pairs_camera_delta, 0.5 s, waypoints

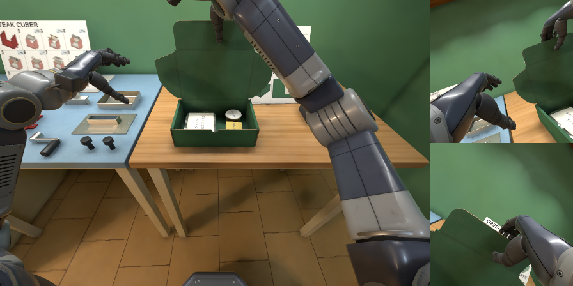R 11 -322 476, 0 15 99, 0 -99 15, 42, tips 15 18 124, 21 75 125, 4 75 125, -12 76 122, -28 78 109. L -245 -169 454, 38 4 92, 4 100 -6, 94, tips 15 7 124, 21 -103 125, 4 -101 125, -12 -100 122, -28 -99 105. Base. Head 0 45. Camera 1270, 0 -70 -71

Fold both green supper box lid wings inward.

R: position x=+0 y=+23 z=+27 rotation rx=+8.9 ry=+0.1 rz=+0.0 grip=+1 thumb thumb_x=+0 thumb_y=+1 thumb_z=+0 index index_x=+0 index_y=+0 index_z=+0 middle middle_x=+0 middle_y=+0 middle_z=+0 ring ring_x=+0 ring_y=+0 ring_z=+0 little little_x=+0 little_y=+0 little_z=+0 | L: position x=+16 y=-20 z=+25 rotation rx=-6.1 ry=+12.9 rz=-14.9 grip=+2 thumb thumb_x=+0 thumb_y=+2 thumb_z=+0 index index_x=+0 index_y=+0 index_z=+0 middle middle_x=+0 middle_y=-1 middle_z=+0 ring ring_x=+0 ring_y=-3 ring_z=+0 little little_x=+0 little_y=-3 little_z=-1 | base forward=+0 left=+0 turn_left=+0.0
